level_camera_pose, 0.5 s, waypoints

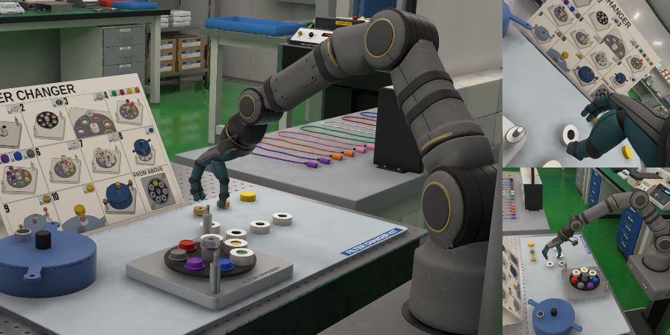R -57 454 1474, 0 100 0, -73 0 69, 46, tips 13 10 104, 20 68 106, 5 68 105. Base. Camera 537, 1 26 97, 100 -4 0
R486613618500600500427500569046t500500500i500500500m500500500 B500500500

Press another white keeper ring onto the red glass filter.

R485618623500600501423500563046i501499500
